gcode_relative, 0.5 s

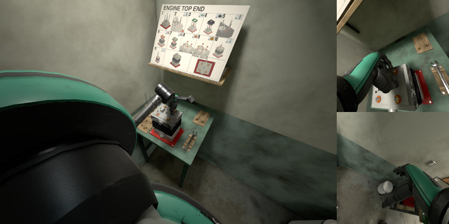R 378 -440 493, 0 0 -100, 100 0 0, 96, tips 15 -12 123, 21 106 124, 4 106 125, -13 107 122, -28 104 102. L 417 344 188, 0 0 -100, -90 -44 0, 10, tips 18 -29 106, 18 -65 108, 7 -44 74, -10 -41 66, -21 -39 59. Base. Head 43 45. Camera 64 55 640, 51 48 -71, 68 -73 -1

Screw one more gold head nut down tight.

T2 G91 G1 X-0.6 Y-0.7 Z0.4 A0.0 B-0.1 C9.3 S2.5
T2 M100 (thumb) 0.0 -1.7 0.2
T2 M100 (index) 1.1 8.2 0.2
